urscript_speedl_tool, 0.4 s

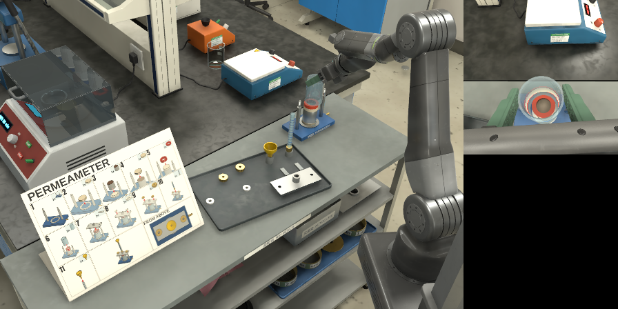R 293 936 1488, -49 72 50, 72 0 70, 59. Base. Camera 1140, 1 65 76, 100 -1 0

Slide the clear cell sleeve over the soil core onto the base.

speedl(in_tool([-0.032, -0.001, 0.049, -0.01, 0.01, -0.01]), a=5)
rq_move(128)
set_base([0.000, 0.000, 0.000])
